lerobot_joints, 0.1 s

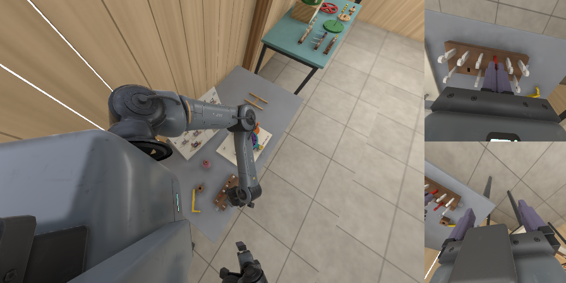R joints -29 7 -12 132 1 -103 13, 253 -197 220, 0 0 -100, 0 -100 0, 94. L joints 58 15 -114 95 -59 -34 -60, 276 48 89, 0 0 -100, -73 -68 0, 5. Torso joints 666. Base. Head 80 68. Camera 170 56 954, 6 37 -93, 98 -17 0
{"right_j1.pos": -28.7, "right_j2.pos": 7.0, "right_j3.pos": -12.0, "right_j4.pos": 132.4, "right_j5.pos": 1.3, "right_j6.pos": -102.9, "right_j7.pos": 12.6, "right_grip.pos": 100, "left_j1.pos": 58.1, "left_j2.pos": 15.0, "left_j3.pos": -114.3, "left_j4.pos": 95.0, "left_j5.pos": -59.2, "left_j6.pos": -33.6, "left_j7.pos": -59.5, "left_grip.pos": 6, "t1.pos": 666.4, "forward.pos": 0.0, "left.pos": 0.0, "turn_left.pos": 0.0, "pan.pos": 80.0, "tilt.pos": 68.1}

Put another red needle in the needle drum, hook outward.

{"right_j1.pos": -28.8, "right_j2.pos": 7.0, "right_j3.pos": -12.0, "right_j4.pos": 132.4, "right_j5.pos": 1.3, "right_j6.pos": -102.8, "right_j7.pos": 12.6, "right_grip.pos": 100, "left_j1.pos": 61.3, "left_j2.pos": 16.4, "left_j3.pos": -111.5, "left_j4.pos": 102.0, "left_j5.pos": -65.9, "left_j6.pos": -33.1, "left_j7.pos": -52.8, "left_grip.pos": 0, "t1.pos": 666.5, "forward.pos": -0.1, "left.pos": 0.0, "turn_left.pos": 0.0, "pan.pos": 80.0, "tilt.pos": 68.1}
